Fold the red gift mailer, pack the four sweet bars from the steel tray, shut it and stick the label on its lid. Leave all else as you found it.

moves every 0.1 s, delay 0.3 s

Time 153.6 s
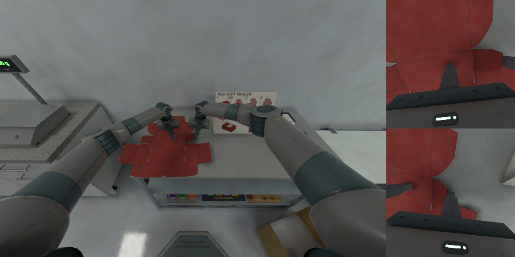C546 R502678398486599500599514501000e565582338 L465681398514599501599486500000e410601325 E500545

L437497495500499500500e464494488
L439502495
L455508496500499500500
R500497498500500499500 L474514497
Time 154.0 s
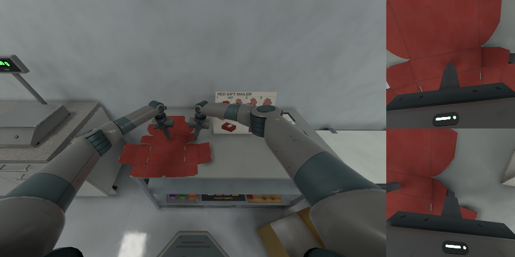C546 R502678398486599500599514501000e565582338 L454677397514599501599486501000e402600323 E500545

R496486498500499491500 L490513498
R492475498500498483500
R484469498
R478472498500499492500
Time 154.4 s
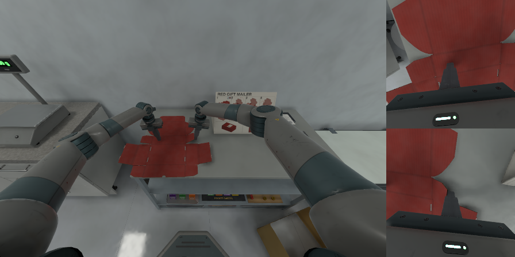C546 R502679398486599500599514501000e565582338 L438680396514599501599486502000e393600319 E500545

R474478498500500499500e474489500
R471484498500500504500
R469491498500500508500
R467497498500500510500
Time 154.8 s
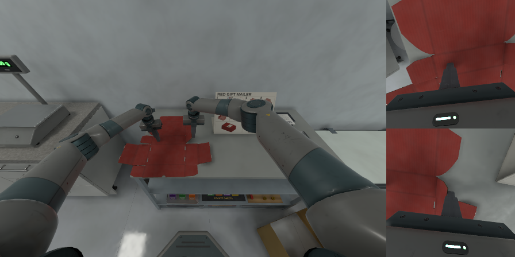C546 R498671398500600500600500503000e555576339 L438681397514599501599486502000e393600319 E500545

R466504498500500510500
R466511498500500509500
R469517498
R473522498
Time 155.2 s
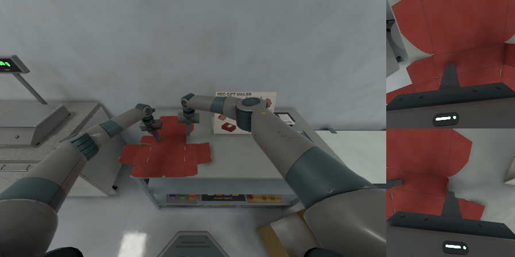C546 R488668398494600500600506503000e550575339 L437681397514599501599486502000e393600319 E500545

R479527498
R485529498
R491525498
R497519499 L499498498
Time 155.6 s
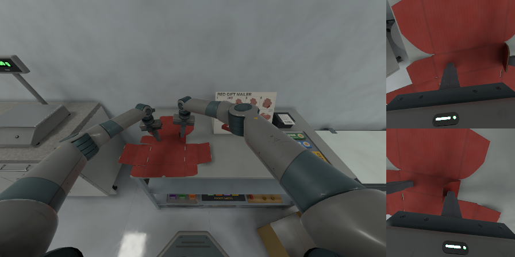C546 R478672397486599499599514503000e543581337 L437681397514599501599486502000e393600319 E500545

R500510499 L494479498500500501500
L485461498500500503500
L465458500500500505500
R501506498 L443470499499500508500
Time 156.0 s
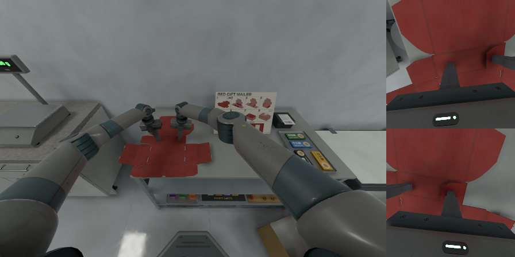C546 R474680397486599499599514503000e534586334 L438681397514599501599486502000e393600319 E500545

L426485498499500511500e475481493
L422497498499500512500
L433511498500500510500
L450524499500500508500
